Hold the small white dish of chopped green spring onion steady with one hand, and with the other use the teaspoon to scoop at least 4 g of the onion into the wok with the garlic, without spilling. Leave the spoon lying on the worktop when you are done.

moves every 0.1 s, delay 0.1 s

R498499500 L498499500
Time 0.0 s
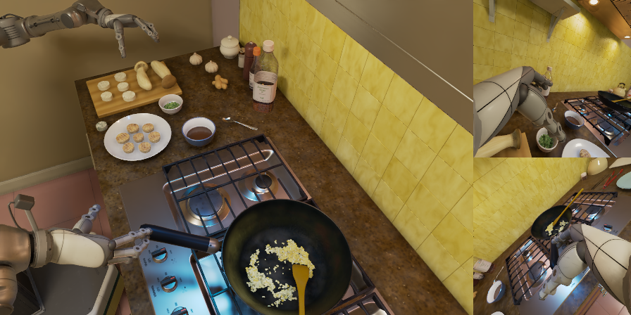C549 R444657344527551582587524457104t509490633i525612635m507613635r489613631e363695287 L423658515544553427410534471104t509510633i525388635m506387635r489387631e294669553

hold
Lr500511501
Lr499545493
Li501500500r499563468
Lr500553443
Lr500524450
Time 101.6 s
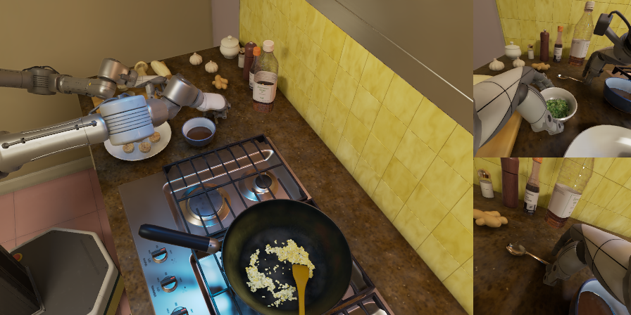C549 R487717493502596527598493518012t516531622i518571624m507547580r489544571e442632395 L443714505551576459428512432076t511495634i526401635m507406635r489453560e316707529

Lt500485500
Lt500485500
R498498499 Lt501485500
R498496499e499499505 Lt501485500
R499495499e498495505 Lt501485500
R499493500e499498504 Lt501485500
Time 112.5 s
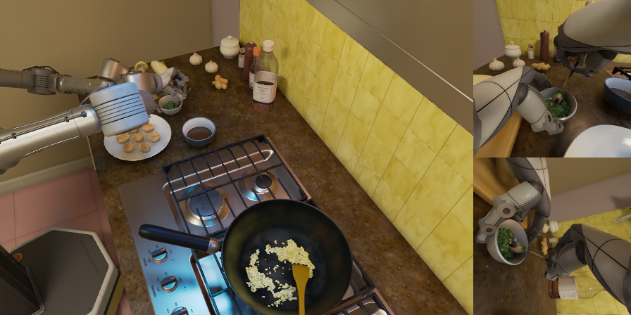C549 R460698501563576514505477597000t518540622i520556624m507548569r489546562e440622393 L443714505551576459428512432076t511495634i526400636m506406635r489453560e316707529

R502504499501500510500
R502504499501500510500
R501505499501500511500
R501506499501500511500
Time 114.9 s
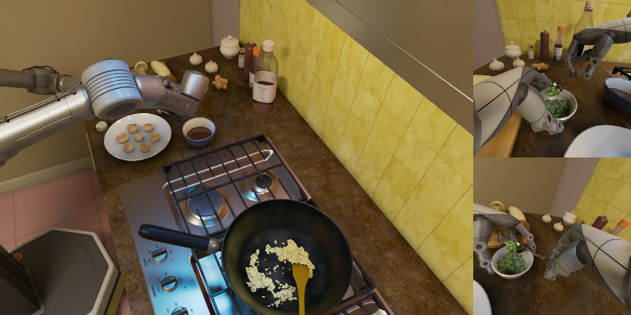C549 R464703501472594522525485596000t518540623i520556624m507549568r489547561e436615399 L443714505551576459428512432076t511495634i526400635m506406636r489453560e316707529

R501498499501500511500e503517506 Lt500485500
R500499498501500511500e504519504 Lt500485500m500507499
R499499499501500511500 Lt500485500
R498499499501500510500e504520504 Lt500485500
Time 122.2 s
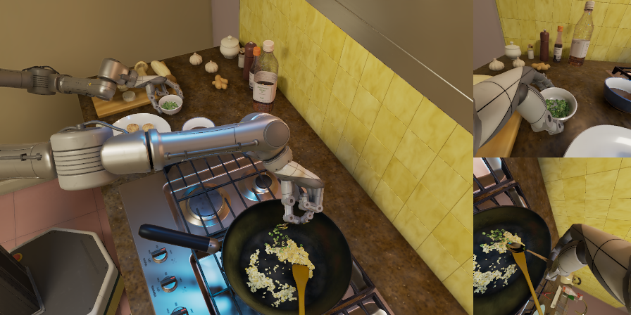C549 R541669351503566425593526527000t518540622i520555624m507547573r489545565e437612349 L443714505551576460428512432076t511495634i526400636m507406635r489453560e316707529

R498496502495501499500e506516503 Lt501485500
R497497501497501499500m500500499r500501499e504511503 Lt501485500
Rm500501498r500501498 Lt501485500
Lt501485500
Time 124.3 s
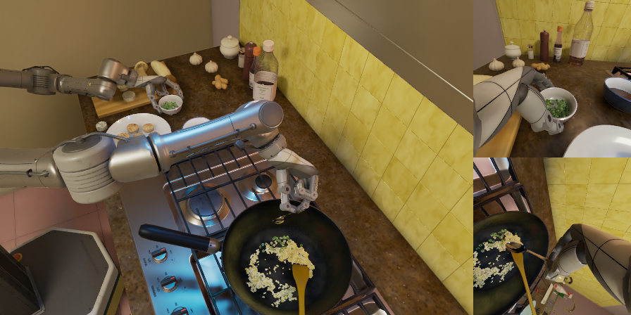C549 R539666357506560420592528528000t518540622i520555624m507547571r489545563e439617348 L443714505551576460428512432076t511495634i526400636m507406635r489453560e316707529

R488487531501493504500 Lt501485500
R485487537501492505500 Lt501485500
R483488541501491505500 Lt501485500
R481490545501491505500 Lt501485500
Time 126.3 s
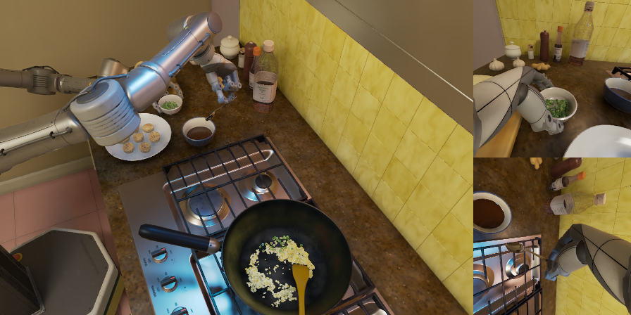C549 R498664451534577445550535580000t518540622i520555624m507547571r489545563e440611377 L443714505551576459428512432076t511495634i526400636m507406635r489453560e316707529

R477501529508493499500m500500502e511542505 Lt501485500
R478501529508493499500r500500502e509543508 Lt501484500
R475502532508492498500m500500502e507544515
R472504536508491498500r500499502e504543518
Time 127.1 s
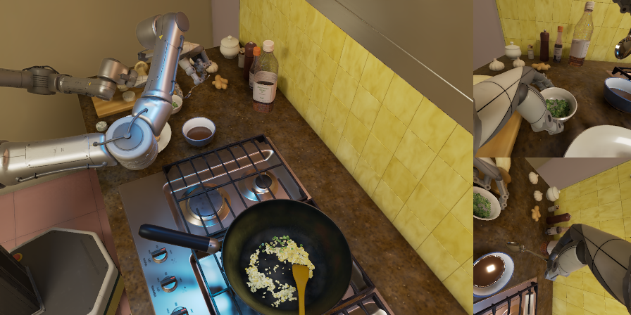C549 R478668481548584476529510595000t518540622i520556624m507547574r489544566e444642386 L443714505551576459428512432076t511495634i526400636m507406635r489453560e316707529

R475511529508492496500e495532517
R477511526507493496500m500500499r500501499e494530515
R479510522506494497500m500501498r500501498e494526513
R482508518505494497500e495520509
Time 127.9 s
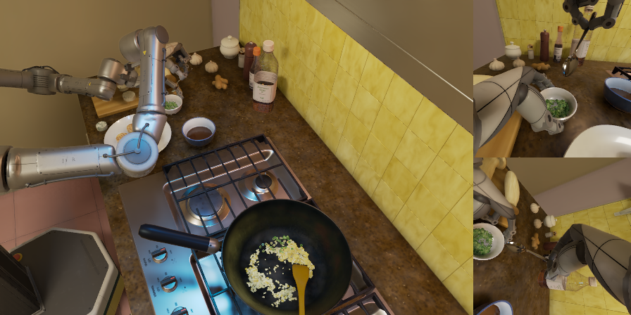C549 R463676500558582499513492599000t518540622i520556624m507548571r489545563e441663395 L443714505551576459428512432076t511495634i526400636m507406635r489453560e316707529

hold
hold
hold
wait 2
R500500498
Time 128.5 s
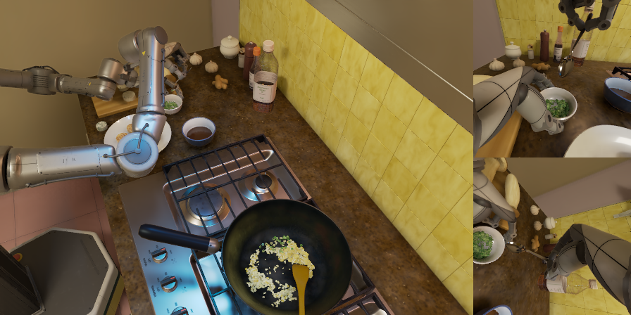C549 R462676501558581500512491599000t518540622i520556624m507548571r489545563e440664396 L443714505551576459428512432076t511495634i526400636m507406635r489453560e316707529

hold
hold
hold
R498502499500500498500
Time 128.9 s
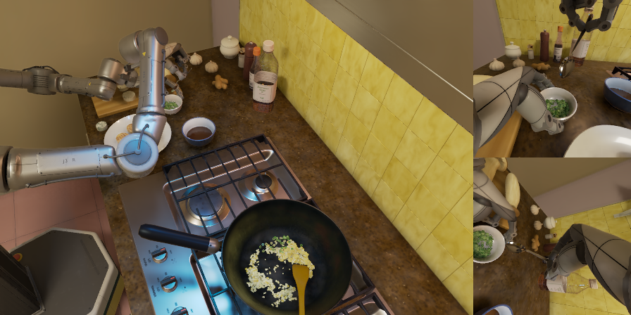C549 R463677501558581500512491599000t518540622i520556624m507548571r489545563e441664395 L443714505551576459428512432076t511495634i526400636m507406635r489453560e316707529

R497506498500500495500e498510499
R495513496499500492500e496519499
R493518495499500490500e494524499
R492520495499500488500e494526496
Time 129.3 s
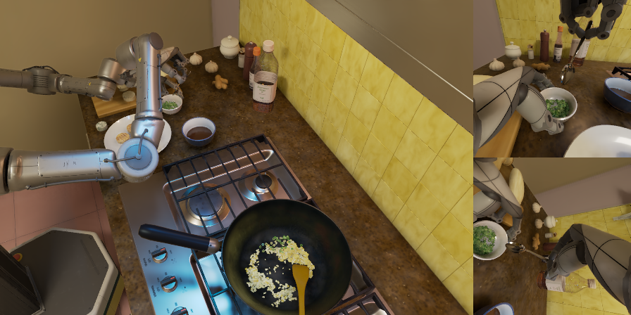C549 R462681500565576500511491599000t518540622i520556624m507548571r489545563e440668394 L443714505551576459428512432076t511495634i526400636m507406635r489453560e316707529

R492520496499500488500t500506498i501494497m500500498r500501498e493525497
R493518497499500490500e494520498
R494514498499500493500e495515499
R495511498500500496500e495513500
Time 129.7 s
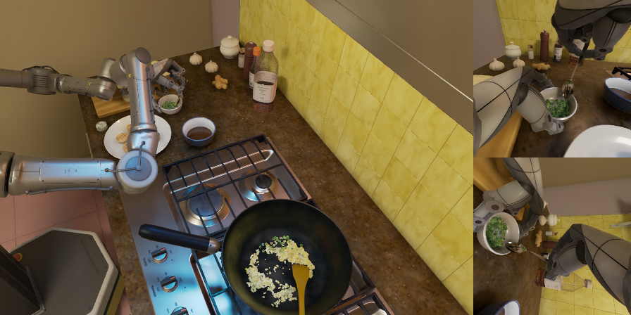C549 R460689499576565499510490599000t518540622i520555624m507548569r489546561e437678393 L443714505551576459428512432076t511495634i526400636m507406635r489453560e316707529

R496510499500500498500
R498509499500500501500
R499508500500500503500t500505498m500500501r500500501
R501508499500500506500
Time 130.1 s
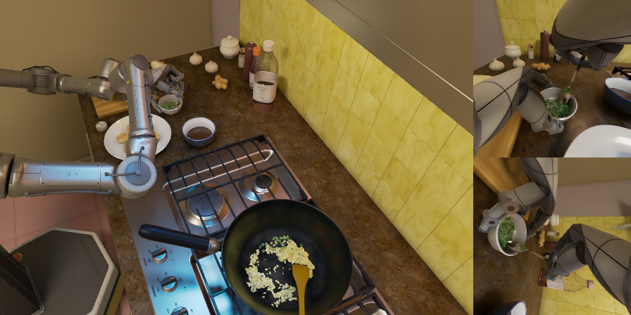C549 R459693498576564499510490599000t518540622i520555624m507548569r489546561e436682392 L443714505551576459428512432076t511495634i526400636m507406635r489453560e316707529

R502507499501500509500
R503505499501500510500
R503504499501500511500
R503503499501500511500
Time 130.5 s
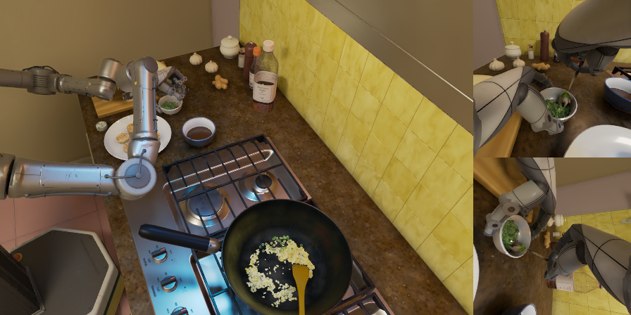C549 R460697498566575500511491599000t518540622i520555624m507548570r489546562e435684392 L443714505551576460428512432076t511495634i526400636m507406635r489453560e316707529

R503504499501500511500
R502504500501500511500
R502505500501500511500
R502505500501500510500
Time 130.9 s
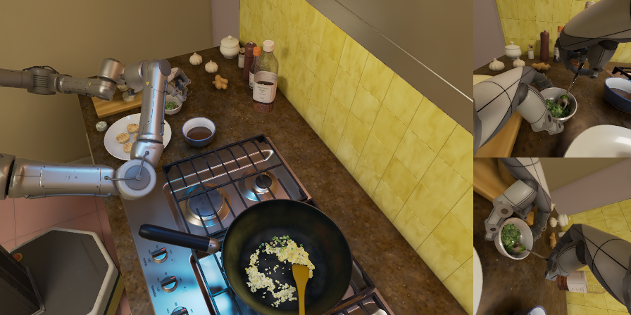C549 R461699498554584500513492599000t518540622i520555624m507548570r489546562e435684392 L443714505551576460428512432076t511495634i526400636m507406635r489453560e316707529

R502505500501500510500
R501505500501500511500
R500506500501500511500
R500507501501500511500
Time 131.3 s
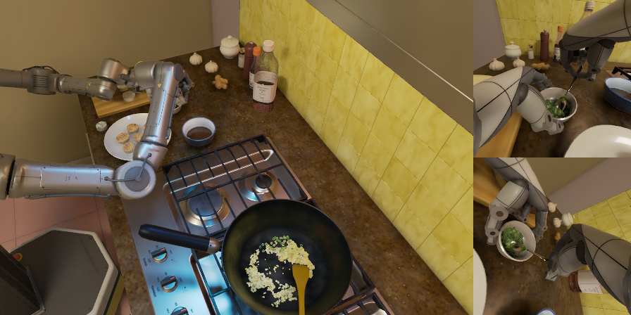C549 R461703499538593502514493599000t518540622i520555624m507548570r489546562e434686392 L443714505551576460428512432076t511495634i526400636m507406635r489453560e316707529

R501507501501500511500
R501506501501500510500
R500505501501500510500
R499504500501500511500
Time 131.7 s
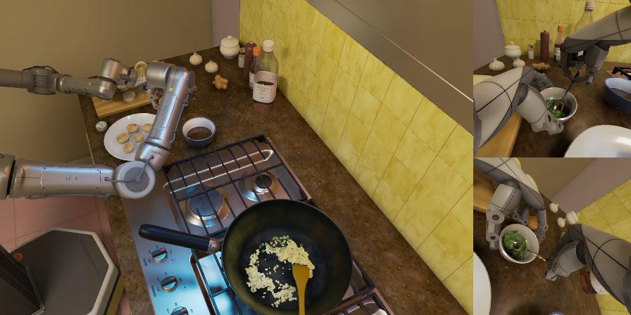C549 R461706500522598503515494599000t518540622i520555624m507548570r489546562e433687394 L443714505551576460428512432076t511495634i526400636m507406635r489453560e316707529

R499503500501500511500
R499502500501500511500
R500500500501500511500
R502498500501500510500
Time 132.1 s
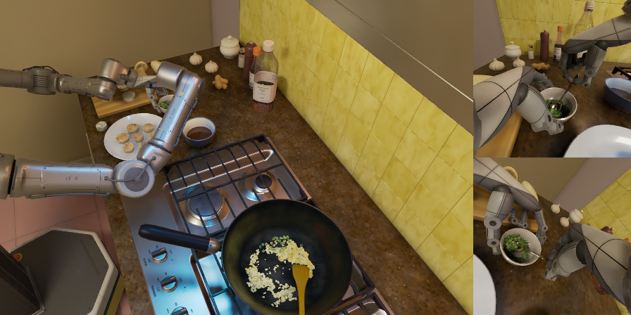C549 R461707500507600504516495599000t518540622i520555624m507548570r489546562e433687396 L443714505551576460428512432076t511495634i526400636m507406635r489453560e316707529

R504496499501500510500
R505494498501500511500
R505494498501500511500
R505494499502500510500
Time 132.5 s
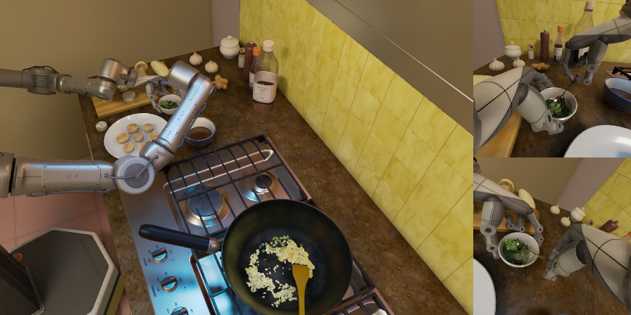C549 R462706500491599505517496599000t518540622i520555624m507548570r489546562e432686398 L443714505551576460428512432076t511495634i526400636m507406635r489453560e316707529

R505494499501500510500
R505494498501500511500
R504494498501500511500r500500501
R504495498501501511500m500500501
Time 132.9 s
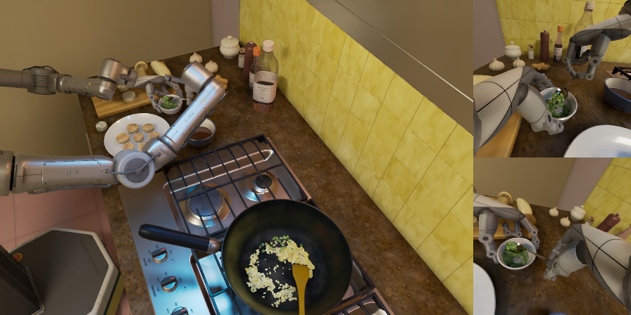C549 R464704499475597507517497598000t518540622i520555624m507548570r489546562e433683401 L443714505551576460428512432076t511495634i526400636m507406635r489453560e316707529

R503496498501501511500t500506498
R501496499501500511500t500505498
R500497499501500510500
R499499499501500510500
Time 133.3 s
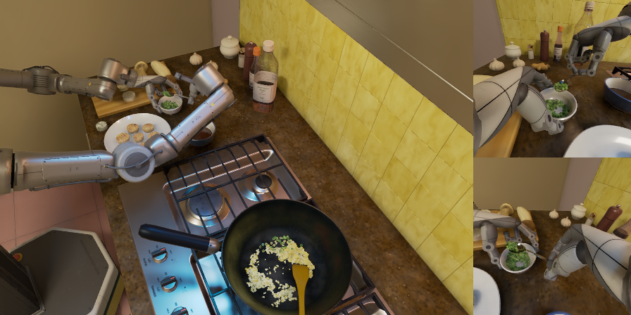C549 R465702499459591509518499598000t518540622i520555624m507548570r489546563e433680404 L443714505551576460428512432076t511495634i526400636m507406635r489453560e316707529

R497499499501500511500 Lt501484500i500505500m499507499
R497498499501500511500
R498499499500500511500i501495497
R497499499500500510500 Lt501485500i500506501
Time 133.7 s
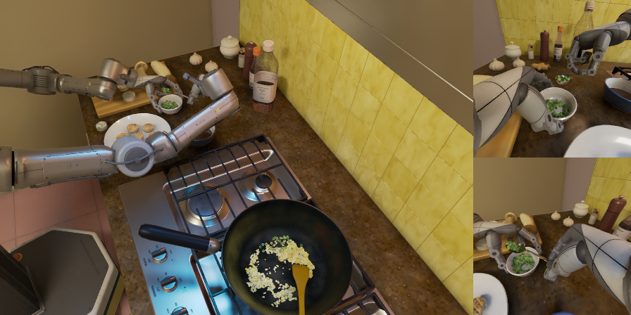C549 R464702499445583510518500598000t518540622i520555624m507548570r489546563e432678408 L443714505551576460428512432076t511495634i526400635m506406635r489453560e316707529

R497499499501500509500
R497499499501500507500 Lt501485500
R497499499500500505500 Lt501485500
Lt501485500
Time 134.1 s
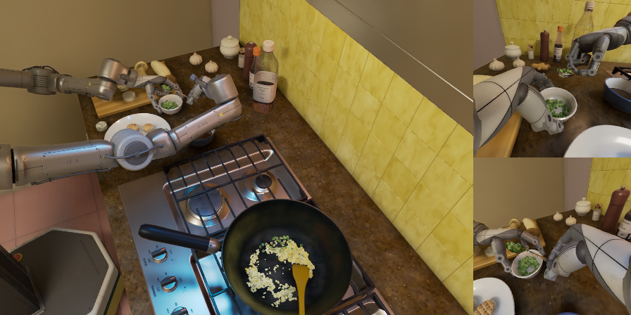C549 R463702499435575510518502598000t518540622i520556624m507548570r489546563e432675411 L443714505551576460428512432076t511495634i526400636m506406635r489453560e316707529

Lt501485500
Lt501485500
Lt501485500
Lt501485500
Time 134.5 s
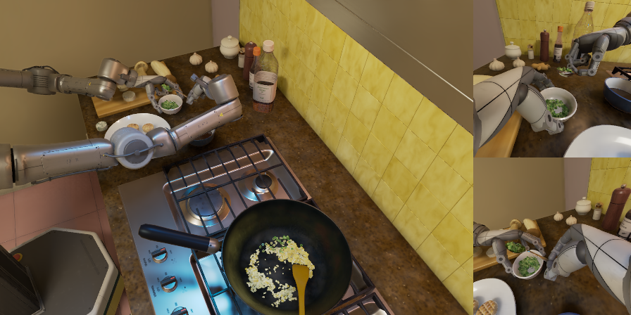C549 R463702499434574510518502598000t518540622i520556624m507548570r489546563e431674412 L443714505551576459428512432076t511495634i526400636m506406635r489453560e316707529

Lt501485500m501508499
Lt501485500
R497498498 Lt501485500
Lt501485500
Lt501485500
Lt501485500
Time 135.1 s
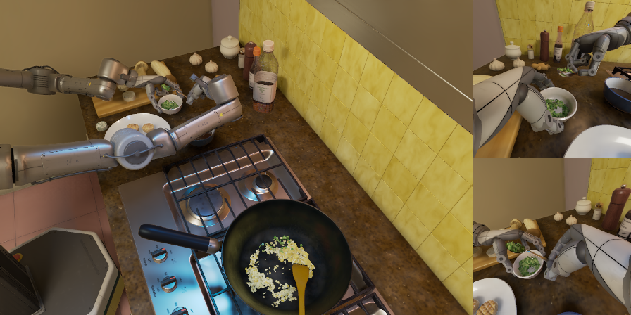C549 R463702499434574510518502598000t518540622i520556624m507548570r489546563e432674411 L443714505551576459428512432076t511495634i527400636m507406635r489453560e316707529

Lt501485500
R499497499 Lt501485500i499506500
R500496498501500500500 Lt501485500
R503493497 Lt501485500
R506490495501501499500 Lt501485500
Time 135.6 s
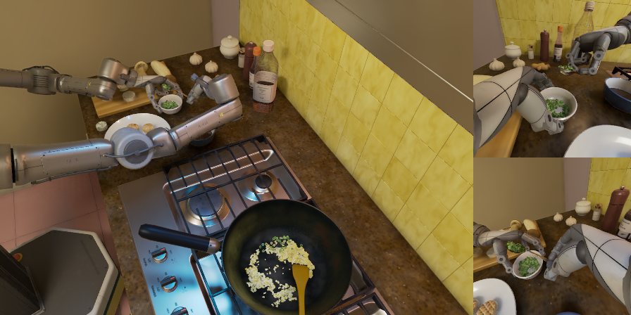C549 R464701499434574511518501598000t518540622i520556624m507548570r489546563e432673412 L443714505551576459428512432076t511495634i526400635m507406635r489453560e316707529

R509486492 Lt501485500
R512484488501502498500 Lt501485500
R516481484501503498500 Lt501485500
R520480478500504497500 Lt501485500
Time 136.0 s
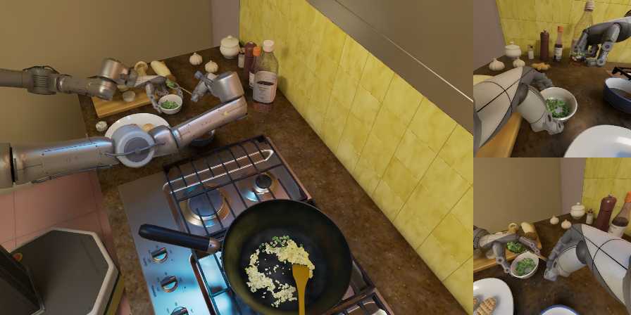C549 R469695495436576513520500598000t518540622i520556624m507548570r489546563e434670410 L443714505551576459428512432076t511495634i526400635m507406635r489453560e316707529

R522480474500505497500 Lt501485500
R523481470500506497500 Lt501485500
R523482466499506497500 Lt501485500
R523483464499506497500 Lt501485500
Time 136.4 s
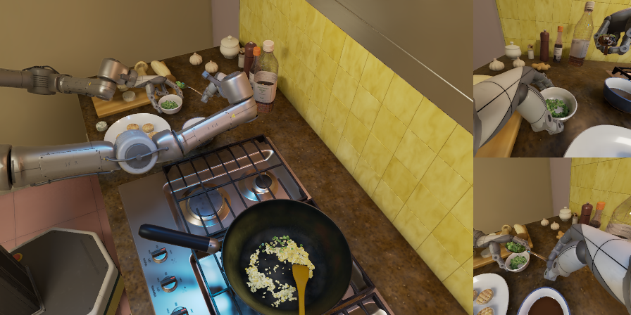C549 R481687482441579518528499596000t518540622i520556624m507548570r489546563e439666399 L443714505551576459428512432076t511495634i526400635m507406635r489453560e316707529

R522484461500505497500
R520486459500504498500
R519487457499504499500
R519488456499503499500
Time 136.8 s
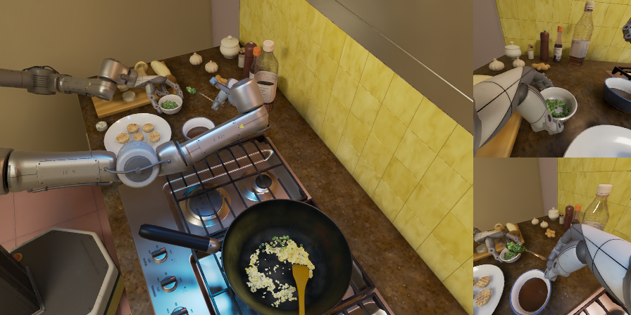C549 R490682468445580522534498594000t518540622i520556624m507548570r489546563e441665390 L443714505551576459428512432076t511495634i526400635m507406635r489453560e316707529

R518489454499502499500
R517490452
R516490452500501500500
R516490452500502500500
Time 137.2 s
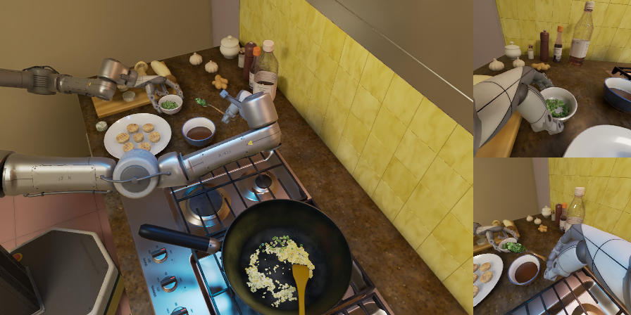C549 R499678447446581523537499593000t518540622i520556624m507548570r489546563e444661380 L443714505551576459428512432076t511495634i526400635m507406635r489453560e316707529

R516491452499503499500
R516491452499504499500
R516493451499505499500
R515495451498507498500
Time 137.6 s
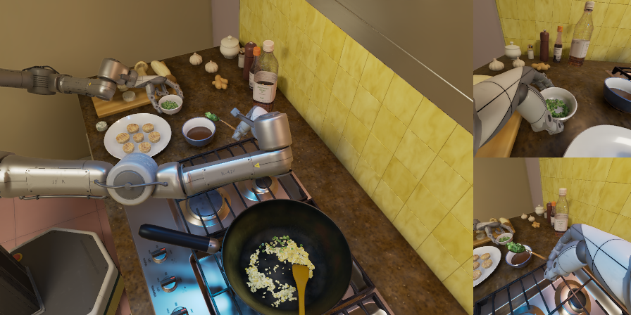C549 R507674427448581526542498591000t518540622i520556624m507548570r489546563e445654370 L443714505551576460428512432076t511495634i526400635m507406635r489453560e316707529

R515496451498509498500
R515497451498511498500
R515499451498513497500
R514499451498514497500
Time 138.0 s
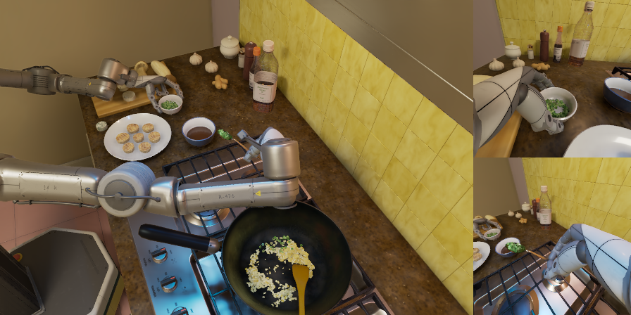C549 R516674405454583531555499584000t518540622i520556624m507548570r489546563e445649360 L443714505551576459428512432076t511495634i526400635m507406635r489453560e316707529

R515500451497514497500
R515500452497514496500
R514499454496514496500
R513499455495512495500r500499500
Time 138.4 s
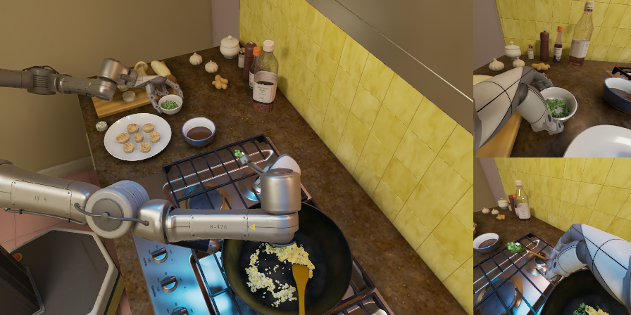C549 R524674384465587536571499570000t518540622i520556624m507548570r489546563e443649348 L443714505551576459428512432076t511495634i526400635m507406635r489453560e316707529

R512498456493510494500m500500501
R512497457491509493500r500499501
R511496461490507493500m500500502
R510496463488505492500r500500502
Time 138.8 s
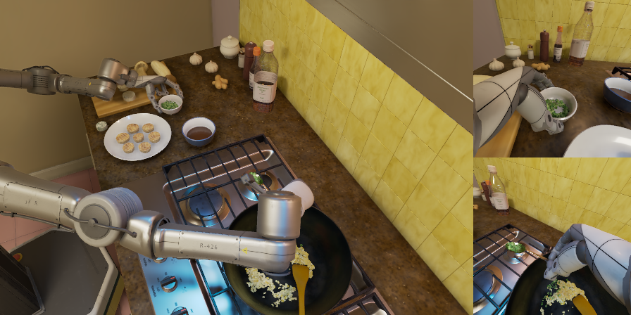C549 R532674363479593529581500558000t518540622i520556624m507548571r489545564e441643340 L443714505551576460428512432076t511495634i526400635m507406635r489453560e315707529

R509495465486503491500m500500502
R508495468484503491500
R506495472484503491500m500500502r500500501
R504496477484502491500e496510485
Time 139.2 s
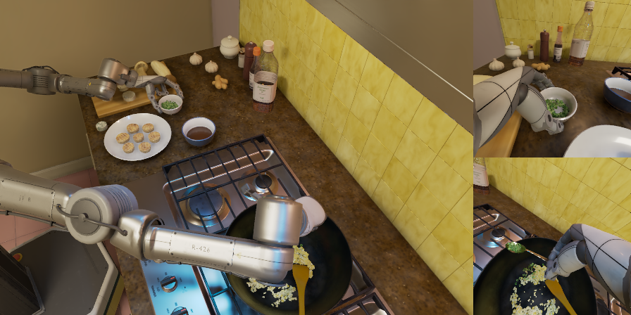C549 R537673349491599512584502555000t518540622i520556624m507548573r489545565e440639338 L443714505551576459428512432076t511495634i526400635m507406635r489453560e316707529

R502495484484501491500
R500495491484501491500m500500499
R497495498484501492500m500500498r500500499
R495494503484500492500r500500498
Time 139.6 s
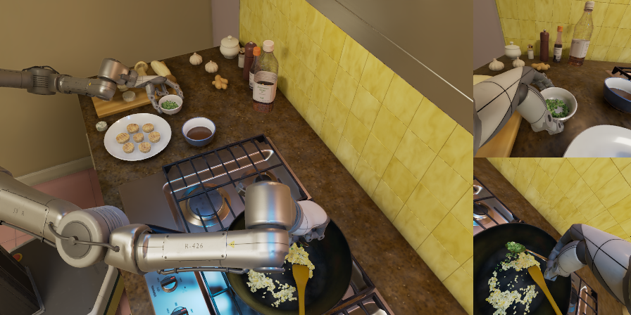C549 R539672342503599488585504552000t518540622i520556624m507548573r489545566e436644330 L443714505551576459428512432076t511495634i526400635m507406635r489453560e316707529

R494494507484500492500
R494494509484500492500
R493494510484500493500m500500501r500500501
R493493511484499493500
